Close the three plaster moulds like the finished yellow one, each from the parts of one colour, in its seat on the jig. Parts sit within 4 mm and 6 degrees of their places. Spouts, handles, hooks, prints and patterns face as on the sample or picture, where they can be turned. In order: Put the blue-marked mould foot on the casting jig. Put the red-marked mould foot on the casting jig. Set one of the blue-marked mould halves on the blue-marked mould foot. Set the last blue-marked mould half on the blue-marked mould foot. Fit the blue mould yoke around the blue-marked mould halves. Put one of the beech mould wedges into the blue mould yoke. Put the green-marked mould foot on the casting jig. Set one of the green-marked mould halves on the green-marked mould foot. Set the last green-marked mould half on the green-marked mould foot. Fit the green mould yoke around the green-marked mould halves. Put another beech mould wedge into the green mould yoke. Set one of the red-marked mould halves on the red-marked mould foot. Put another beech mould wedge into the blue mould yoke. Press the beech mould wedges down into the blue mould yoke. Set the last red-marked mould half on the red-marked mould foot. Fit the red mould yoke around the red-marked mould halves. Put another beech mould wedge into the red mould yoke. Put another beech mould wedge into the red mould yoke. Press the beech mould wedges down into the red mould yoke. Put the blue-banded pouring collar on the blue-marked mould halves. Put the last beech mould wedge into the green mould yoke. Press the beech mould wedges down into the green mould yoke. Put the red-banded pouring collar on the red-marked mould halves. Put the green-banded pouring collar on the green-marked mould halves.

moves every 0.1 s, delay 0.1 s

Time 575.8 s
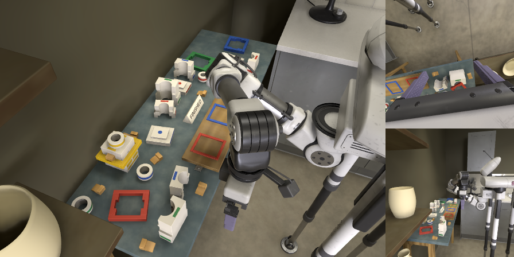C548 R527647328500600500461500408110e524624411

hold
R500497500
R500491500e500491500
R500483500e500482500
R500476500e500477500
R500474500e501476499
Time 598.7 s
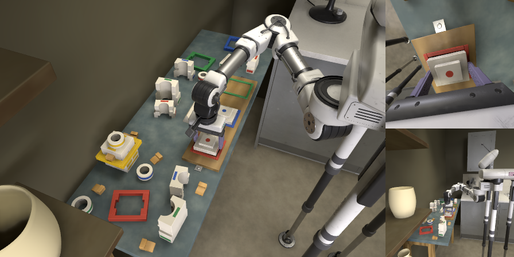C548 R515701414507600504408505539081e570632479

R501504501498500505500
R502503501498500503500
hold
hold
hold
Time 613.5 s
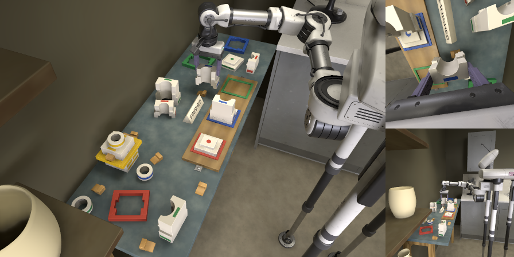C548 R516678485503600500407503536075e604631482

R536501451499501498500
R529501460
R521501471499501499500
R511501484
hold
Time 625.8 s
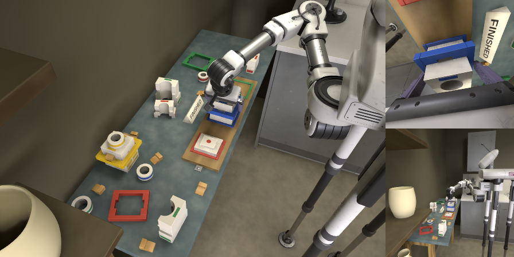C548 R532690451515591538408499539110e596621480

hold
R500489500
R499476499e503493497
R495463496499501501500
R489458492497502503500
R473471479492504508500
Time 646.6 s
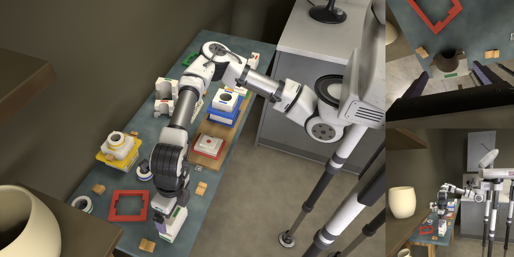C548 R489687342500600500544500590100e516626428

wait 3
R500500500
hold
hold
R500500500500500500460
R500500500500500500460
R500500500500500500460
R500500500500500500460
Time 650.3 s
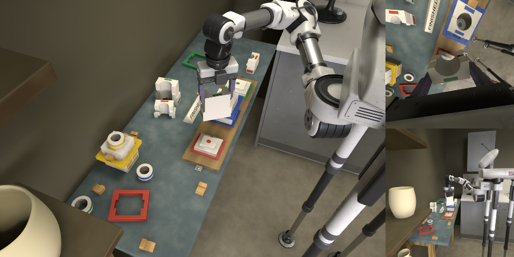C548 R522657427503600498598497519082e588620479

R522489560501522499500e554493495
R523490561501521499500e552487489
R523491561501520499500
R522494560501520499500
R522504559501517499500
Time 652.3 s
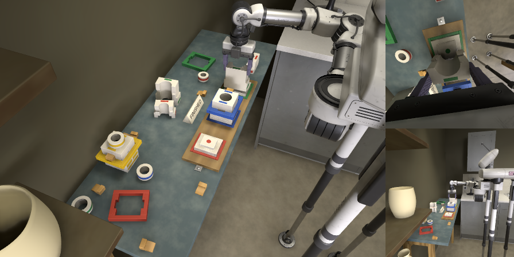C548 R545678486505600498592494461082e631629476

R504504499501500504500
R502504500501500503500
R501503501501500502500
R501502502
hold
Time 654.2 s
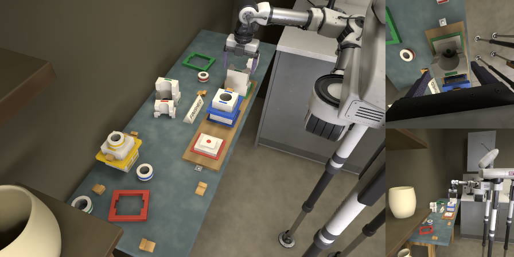C548 R546674486499600500592501462098e635629474

R454478495500498500500
R441496493500497499500
R436508493500496499500e438501515
R436513493501496500500
R437516492501496501500
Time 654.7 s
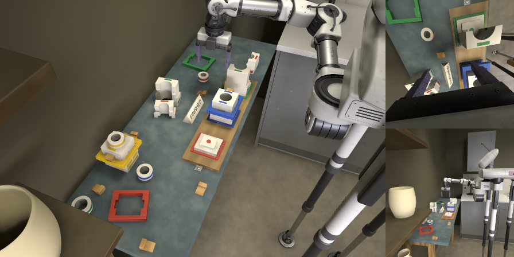C548 R517668483500600499594499467098e610623480

R436516492500496501500
R436517493500497500500
R439517494501497500500
R450514495
R464510496
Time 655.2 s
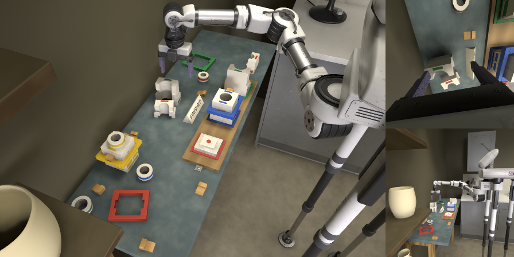C548 R484676478501600500596499473098e576626479

R481506499500500501500
hold
hold
hold
R500511498
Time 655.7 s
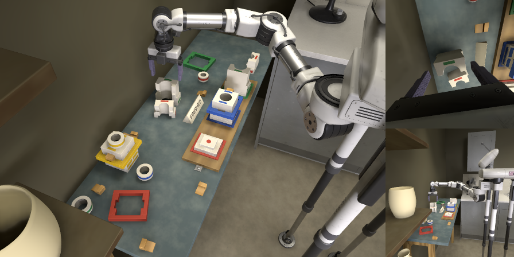C548 R477678478500600500596500473098e566628477

R500522497
R500526498
R500522499
R500514500
hold
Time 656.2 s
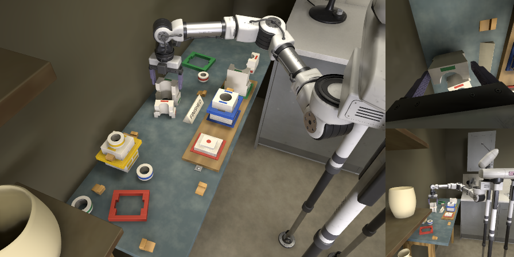C548 R477689477500600500596500473098e567633478

hold
hold
R500499500500500500460
R500500500500500500460
R500500500500500500460
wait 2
R500500500500500500460
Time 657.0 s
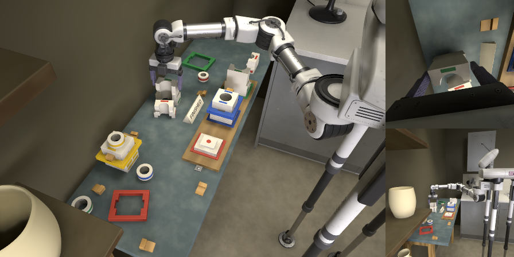C548 R476689477500600500596500473088e567633478

R500500500500500500490
R500500500500500500490
R500500500500500500490
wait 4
R500488500
R501475500
R506459502
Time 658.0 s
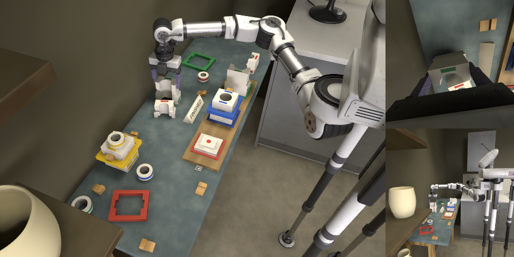C548 R476686477500600500596500473082e567633478

R514449504e511479498
R527447509500502500500
R538452512500502499500
R546459515500502498500
R551464516499503498500
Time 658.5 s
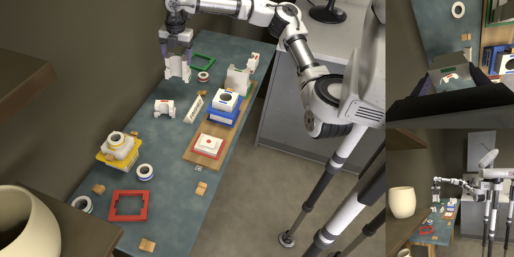C548 R490661481500600500596500471082e576621477

R554469517499503499500
R556472517500503499500
R557474517500503498500
R557475518499503498500
R558480519499502498500e544498493
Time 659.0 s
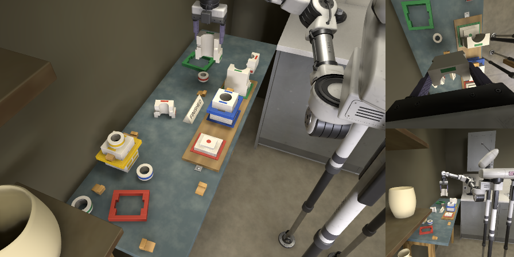C548 R519645490503600499594497466082e601613477

R559489519499502498500e543509496
R555509517499502499500e544514496
R547529515500502499500e544516494
R532546510500502499500
R516554504e523518498
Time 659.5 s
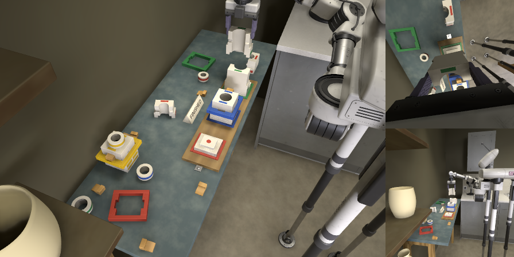C548 R548649499505600498592495462082e625617474

R506548501e513507497
R502534500e506505499
R501517500e502503500
R500505500e499502501
Re500500500
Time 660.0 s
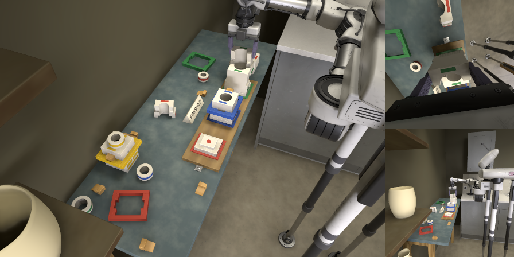C548 R550669500505600498592494462082e632623473

hold
R500500500
R500507499
R500514497
R500517497
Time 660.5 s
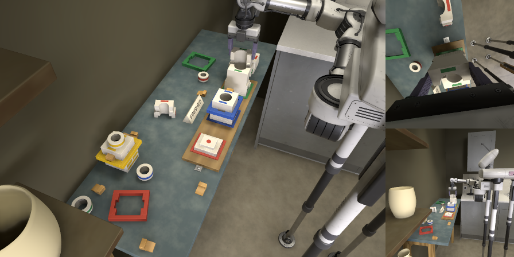C548 R550670500505600498592494462082e632624473

R500517498
R500513498
R502509498
R503506498501500502500
R503505498501500504500
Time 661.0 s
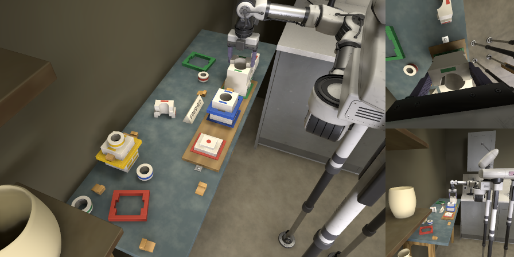C548 R551679499505600498592495462082e633627474

R503505498501500504500
R501504498501500503500
R500502497
R499500496
R498500495
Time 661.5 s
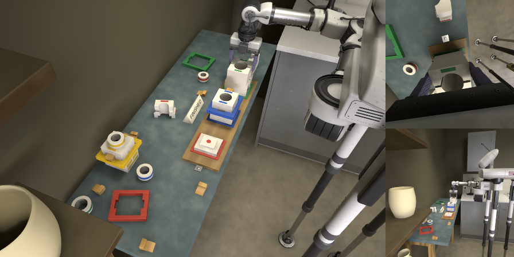C548 R551681497500600500592500461082e638630472

R498499495
R499499497
hold
hold
R500500500500500500516
hold
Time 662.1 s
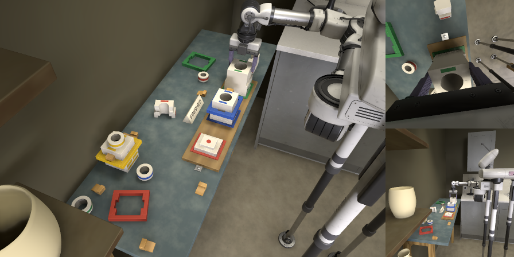C548 R551681496500600500592500462082e638630473

hold
hold
hold
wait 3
R500489500500500500512
R499476500
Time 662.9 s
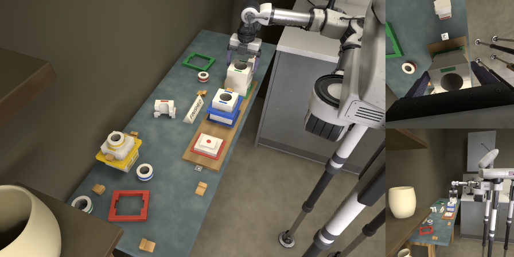C548 R551681496500600500592500462098e638630473

R496461504500497500500
R491456510501493501500
R479473523502482502500
R468498535503470503500
R464518540504464503500
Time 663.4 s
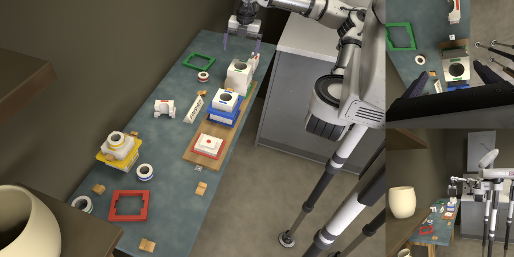C548 R546664501498600501597502474110e632623473

R465528538505462504500
R467532536506462504500
R468534535507462503500
R468535535508462502500
R468535535509462502500
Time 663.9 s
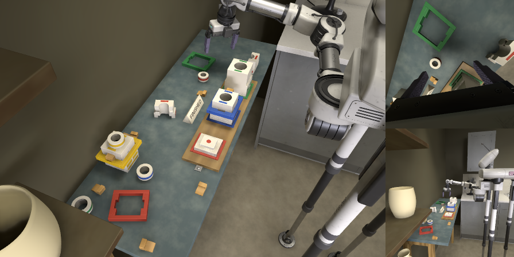C548 R528677521490599505590507543110e615635482

R468536535509464502500
R468535535508468502500
R474530530506479501500
R481523522504490501500
R490512512
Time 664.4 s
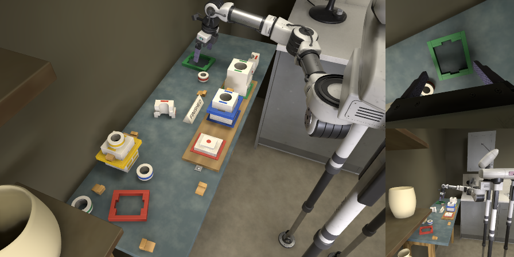C548 R511695539482598509550501586110e597646485

hold
R500501500
R500501500500500500500
hold
hold
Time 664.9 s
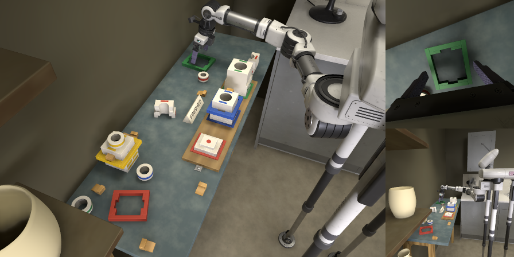C548 R509698542482598510548500588110e594648485

R501504500497500502500
R502508500495500503500
R502509500495501503500
R500509500496501502500
R500508500498500501500
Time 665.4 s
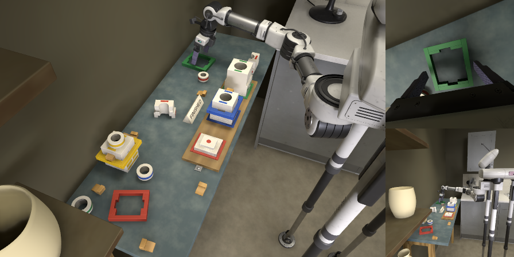C548 R509701542478598504548507587110e594650485

R499507500
R499505499
R499502497
R499501497
R499501497
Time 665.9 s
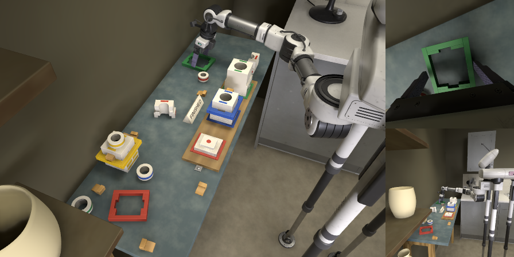C548 R509704541478597503548509587110e594652485

R499503498502500499500
R499504499504500498500
R500504500504500497500
R500505501504500498500
R500504500503500499500
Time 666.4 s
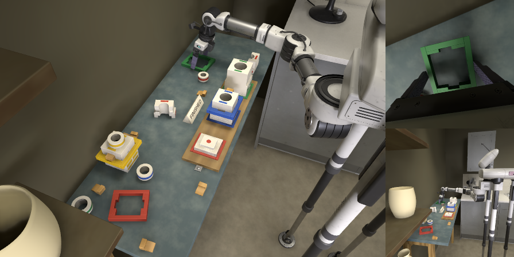C548 R508706540480598507548503587110e594652485

R501503501502500499500
hold
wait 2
R500500500500500500460
R500500500500500500460
R500500500500500500460
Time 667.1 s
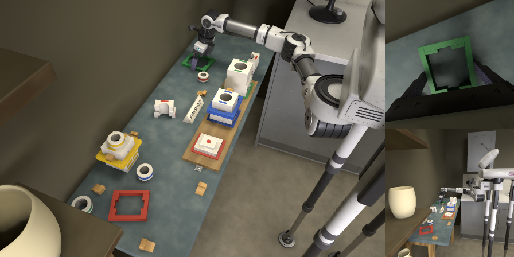C548 R508707541482598510548500588110e595652485

R500500500500500500460
R500500500500500500490
R500500500500500500490
R500500500500500500490
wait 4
R500490500
R500477499
R501462498500497499500
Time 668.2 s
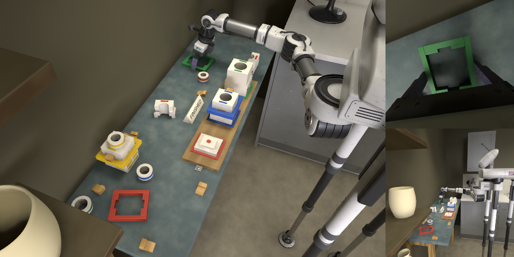C548 R508706541482598510548500588107e595651485

R504453495500491498500
R508451489500480496500
R514455483500471494500
R519462476500466494500
R522470471499464495500
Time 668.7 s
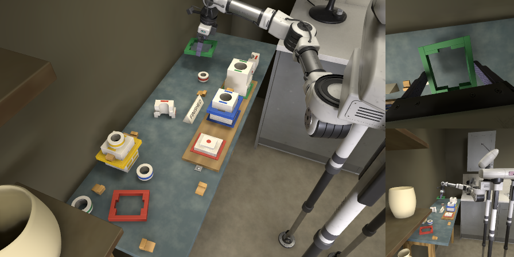C548 R512682536485599506522498597107e596639484

R525478467498464495500e522495498
R527483464497464496500
R528488463497463497500e529492495
R529491462497463497500e530484492
R530494462496464498500e530481490
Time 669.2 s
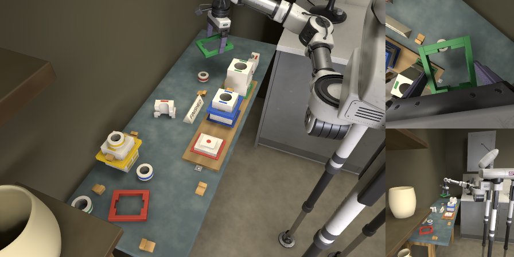C548 R526670518492600495455500589107e609634483

R530496461495465499500e529489491
R531497459495467500500e532491489
R532499458495471500500e533491487
R526504466496482500500e528497489
R517509477498493500500e520504493
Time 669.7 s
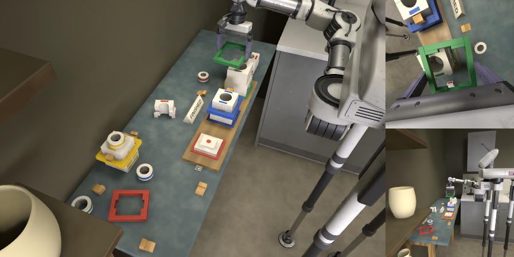C548 R542668497500599486411506545107e627627477

R508508488499498500500e511504496
hold
hold
hold
R502504502499500500500
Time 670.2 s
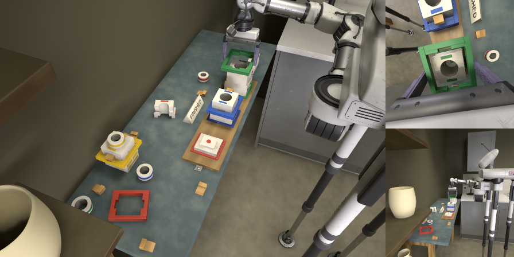C548 R547670490501599484408507539107e632628475

R504507503498499501500
R504508503
R504508503
R504508502500500501500
R503508501499500503500
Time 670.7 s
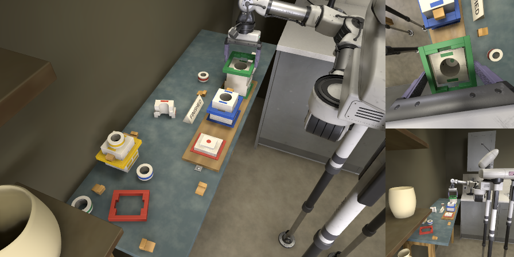C548 R549674492500598482408506538107e634630475

R501511500498500505500
R499515499497500506500
R499522499498500504500
R499527500
R500523500
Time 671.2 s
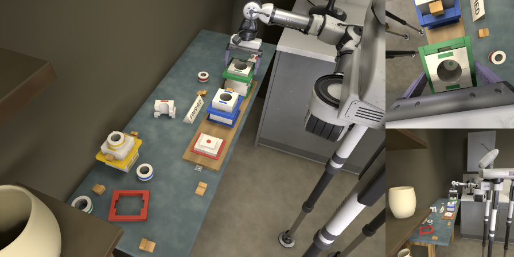C548 R549683492492597479407500538107e638638474

R500516500
R500508500
hold
hold
R500501500500500500510
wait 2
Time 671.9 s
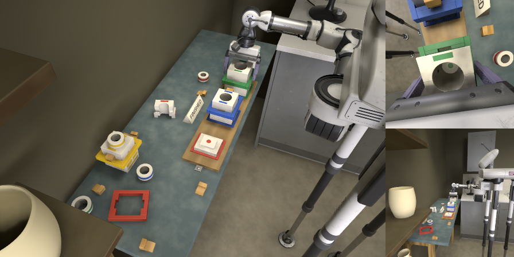C548 R549688492492598479407500538107e638642474

hold
hold
hold
R500489500
R499477498
R496467489499500501500
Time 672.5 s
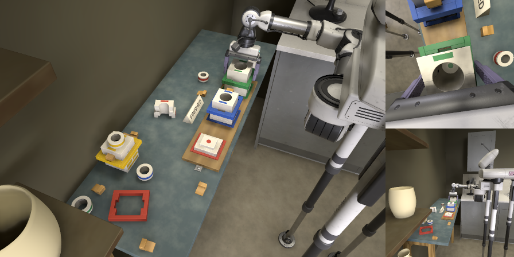C548 R549688492492597479407500538110e638641474

R492464476
R487473460497500501500
R483485447495500502500
R480495441493501503500e496498502
R480500440491501504500e494501503
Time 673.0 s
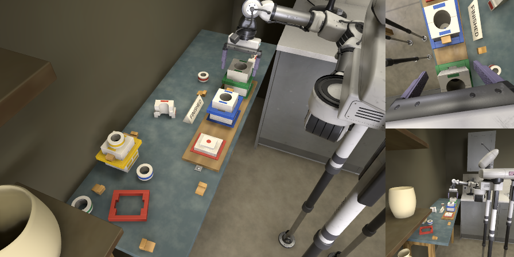C548 R544672475490596476407500538110e637634474

R480502439490501504500
R480504439490501504500
R479505440491500504500
R480504440491500504500
R480504439490501505500e479505508
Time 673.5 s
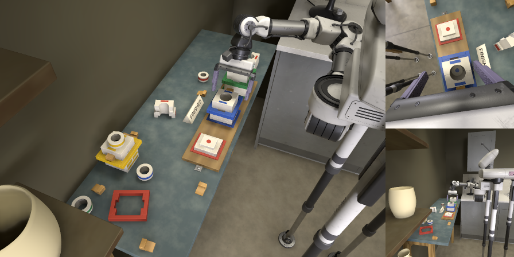C548 R533674443483591461408500539110e631637477

R480504439490501505500e476506509
R480504440491501504500e470505510
R479504440491501504500e465503510
R479505440490501504500e462502509
R480506440490500504500e457500507
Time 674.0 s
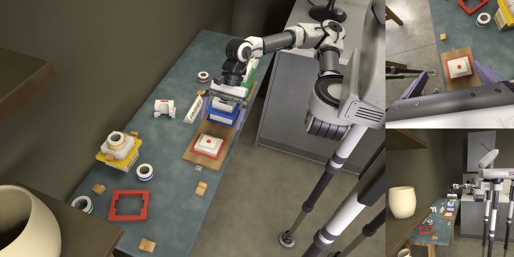C548 R523676413477583449409500541110e616638482

R481511441491500504500
R481517444493501504500
R484528451495501503500
R487537462496500502500
R493536478
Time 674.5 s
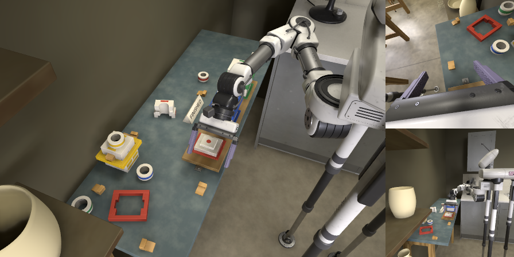C548 R512684380471572437409500542110e590635483

R497530492
R500518499
R500506500
hold
hold
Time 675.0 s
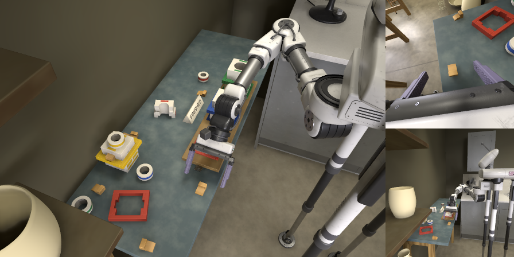C548 R510697374470571436409500542110e581637482

R499510502500500500460
R498520503500500500460
R498523502500500500460
R499520501
R500511500500500500460
